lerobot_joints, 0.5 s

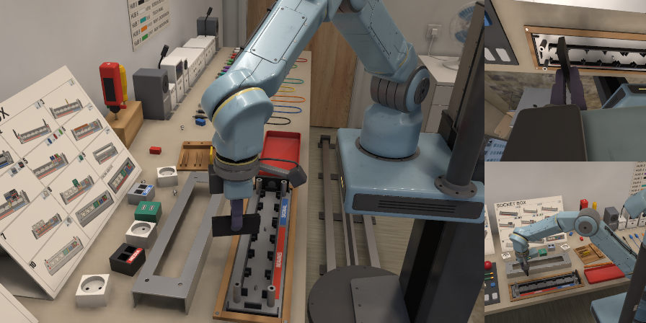R joints -49 45 12 76 -29 70 29, 402 506 984, 0 0 -100, 25 -97 0, 7. Torso joints 536. Base. Camera 331 1052 1405, 10 -86 -50, -99 -12 1
{"j1.pos": -49.4, "j2.pos": 45.0, "j3.pos": 11.5, "j4.pos": 76.3, "j5.pos": -28.5, "j6.pos": 69.7, "j7.pos": 28.7, "grip.pos": 9, "t1.pos": 536.0, "forward.pos": 0.0, "left.pos": 0.0, "turn_left.pos": 0.0}

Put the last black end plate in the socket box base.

{"j1.pos": -58.8, "j2.pos": 54.5, "j3.pos": 7.0, "j4.pos": 63.7, "j5.pos": -26.7, "j6.pos": 73.0, "j7.pos": 46.9, "grip.pos": 0, "t1.pos": 536.0, "forward.pos": 0.0, "left.pos": -0.2, "turn_left.pos": 0.0}
